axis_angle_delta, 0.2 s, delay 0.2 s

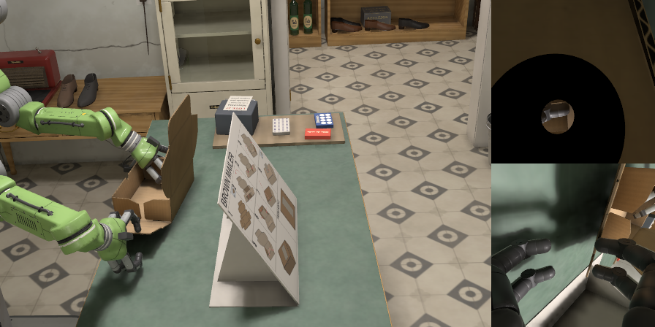R 532 -261 50, 22 73 -65, -8 68 73, 46, tips 19 -31 131, 18 31 130, -18 31 131, -18 -30 130. L 580 113 19, 73 2 -68, 0 100 3, 7, tips 19 13 131, 18 -11 130, -18 -11 129, -18 13 130. Base. Camera 928 -1497 949, -8 87 -49, 100 6 -6

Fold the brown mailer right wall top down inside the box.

right position: -0.3 -1.4 -0.2; rotation: -0.82 0.10 -0.56 0.1; gripper: 4.6; thumb: 0.0 0.1 0.0; index: 0.0 0.0 0.1; middle: 0.0 0.0 0.0; ring: 0.0 0.0 0.0
left position: 0.0 0.1 -0.8; rotation: -0.53 -0.83 -0.19 1.0; gripper: 0.5; thumb: 0.0 -0.3 -0.1; index: 0.0 0.0 0.0; middle: 0.0 0.2 0.0; ring: 0.1 -0.1 0.0
base: 0.0 0.0 0.0
